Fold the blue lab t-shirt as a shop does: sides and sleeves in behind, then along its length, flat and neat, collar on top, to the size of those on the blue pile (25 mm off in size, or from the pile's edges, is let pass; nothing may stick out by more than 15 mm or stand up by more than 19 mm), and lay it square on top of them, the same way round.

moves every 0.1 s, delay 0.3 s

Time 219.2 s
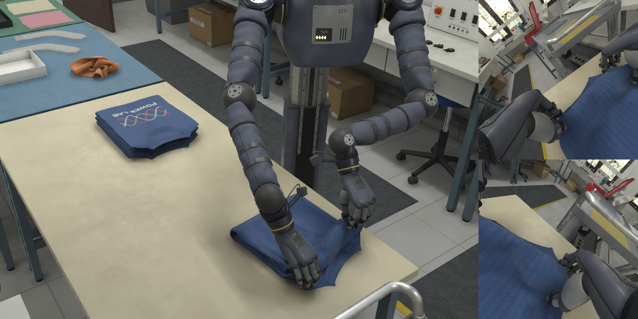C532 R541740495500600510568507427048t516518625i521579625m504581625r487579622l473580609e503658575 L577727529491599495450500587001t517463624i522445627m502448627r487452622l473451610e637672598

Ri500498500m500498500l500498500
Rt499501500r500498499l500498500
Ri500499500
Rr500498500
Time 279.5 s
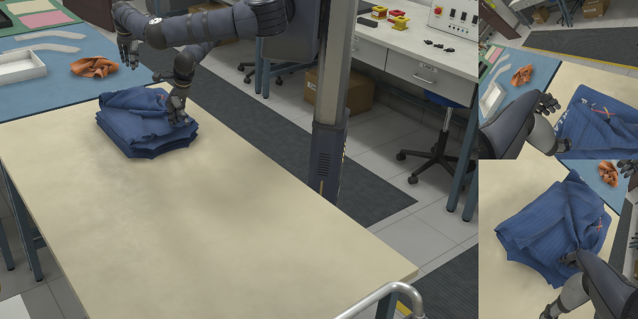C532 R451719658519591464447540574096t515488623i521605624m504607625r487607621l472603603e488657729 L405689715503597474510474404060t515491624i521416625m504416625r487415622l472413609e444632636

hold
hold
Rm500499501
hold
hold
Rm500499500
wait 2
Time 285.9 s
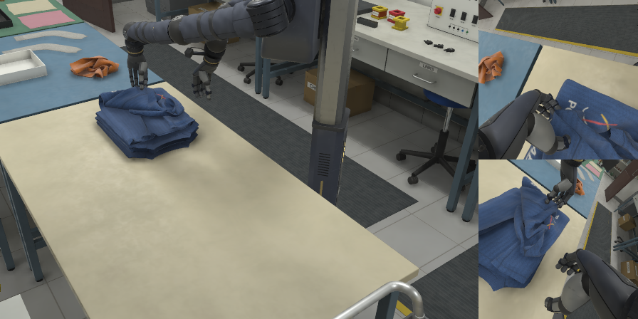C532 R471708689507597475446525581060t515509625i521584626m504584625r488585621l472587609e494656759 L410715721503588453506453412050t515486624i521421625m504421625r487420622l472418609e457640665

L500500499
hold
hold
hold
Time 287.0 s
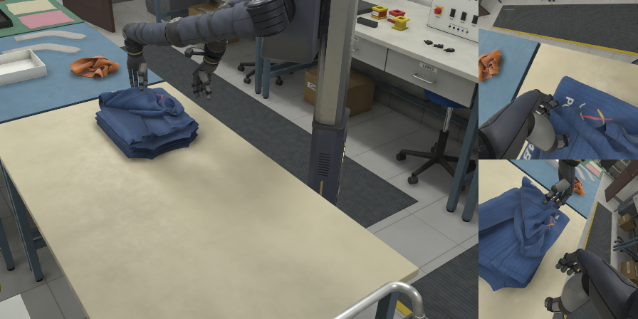C532 R470708689507597475446525581060t515509625i521584626m504584625r488585621l472587609e494656759 L410715719503587451505451413042t515482624i521425625m504425625r487424622l472422609e456640663

Lt500496500i500504500m500505500r500506500l500505500
L500500501t500496500i500504500m500505500r500506500l500505500
L500501501500500501500t500496500i500504500m500505500r500506500l500505500
L500501502t500496500i500504500m500505500r500506500l500505500
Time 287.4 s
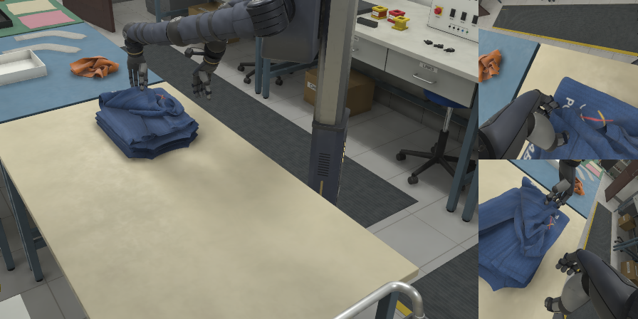C532 R470708689507597475446525581060t515509625i521584626m504584625r488585621l472587609e494656759 L410715719503587451505451413033t515478624i521429625m504431625r487431622l472428609e457640665

Lt499495500i500504500m500505500r500506500l500506500
L500500501t499495500i500504500m500505500r500506500l500506500
L500500501t500495500i500504500m500505500r500506499l501506500
Lt500495500i500505500m500505500r500506499l501506500
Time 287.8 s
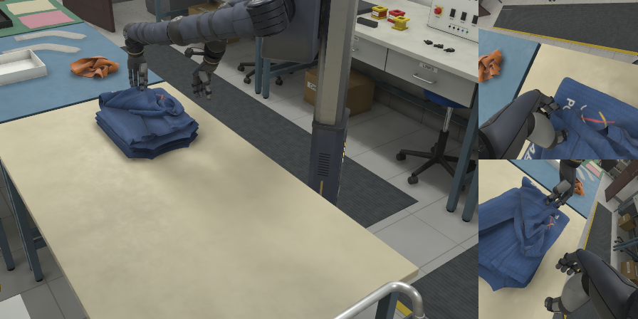C532 R470708689507597475446525581060t515509625i521584626m504584625r488585621l472587609e494656759 L410715720503587451506451413023t516473624i521434625m504437625r487439622l472434609e458640666

Lt500495500i500505500m500506500r500506500l500506500
Lt500495500i500505500m500506500r500505500l500505500
Lt500495500i500505500m500506500r500505500l500505500
Lt500494500i500505500m500506500l500506500
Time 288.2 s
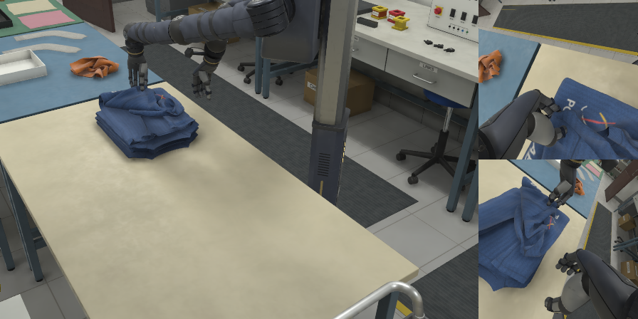C532 R471708689507597475446525581060t515509625i521584626m504584625r488585621l472587609e494656759 L410716720503587452506451413012t515468624i521439625m504443626r487446621l473442609e458640667

Lt500494500i500505500m500506500
Lt500492500i500506500m500505499
Lt500495499i500507499
Lt500494498
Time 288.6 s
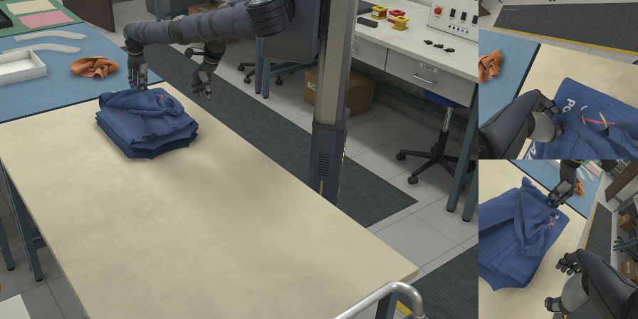C532 R470708689507597475446525581060t515509625i521584626m504584625r488585621l472587609e494656759 L410715720503587452506451413002t515464625i521445626m504449626r487452622l472448610e458640667

Lt501482494i499509497m501507496
Lt503471489i498513495m502509495
Lt504463484i498516493m502511494
hold
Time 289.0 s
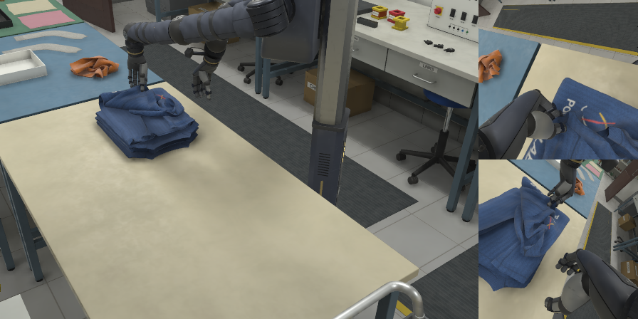C532 R470708689507597475446525581060t515509625i521584626m504584625r488585621l472587609e494656759 L410715720503587452506451413001t515465626i521448626m503450627r487453622l472451609e458640667

Li499517492
Li496517492m499513493
hold
hold
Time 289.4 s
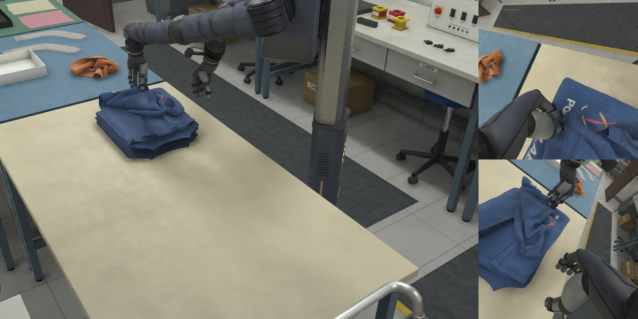C532 R470708689507597475446525581060t515509625i521584626m504584625r488585621l472587609e494656759 L410716720503587451506451413000t516463626i523448626m506449628r487453622l472451609e458640667

hold
hold
hold
hold
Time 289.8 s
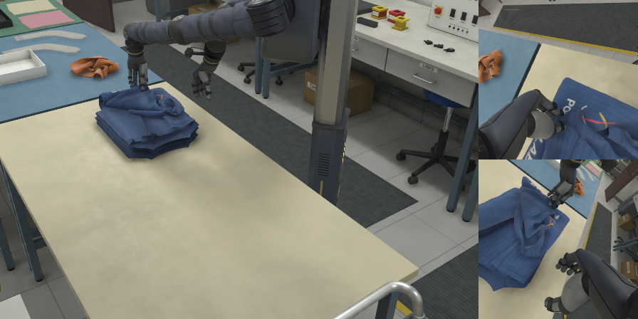C532 R470708689507597475446525581060t515509625i521584626m504584625r488585621l472587609e494656759 L410716720503587452506451413000t517462626i525448626m505449628r487453622l472451609e458640667

hold
L500497500
L500494498501499500500
L499491496502498499500
L499488494502498499500
L499485493503497499500
L498483491504497499500e484493472
L498482490504497499500
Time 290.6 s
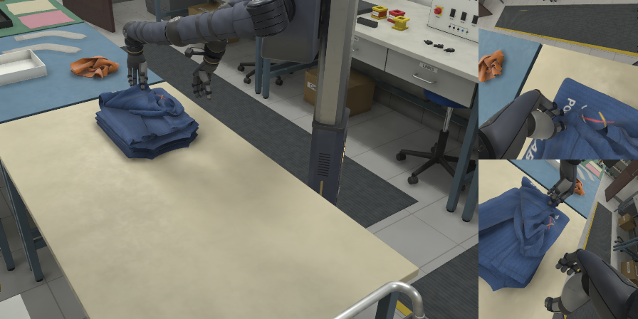C532 R471708689507597475446525581060t515509625i521584626m504584625r488585621l472587609e494656759 L410713720504588453507452412000t517462626i525448626m505449628r487453622l472451609e455640662

L498483489504496498500
L497484489504495498500
L496484488504495498500
L496485487505494498500
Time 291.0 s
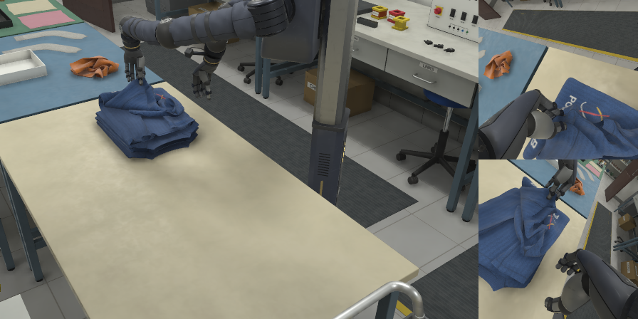C532 R470708689507597475446525581060t515509625i521584626m504584625r488585621l472587609e494656759 L409706716506590457510457410000t517462626i525448626m505449628r487453622l472451609e449637651

L496486486505494498500
L495486485504494499500i495517492
L495487484504494499500
L495488484505494498500
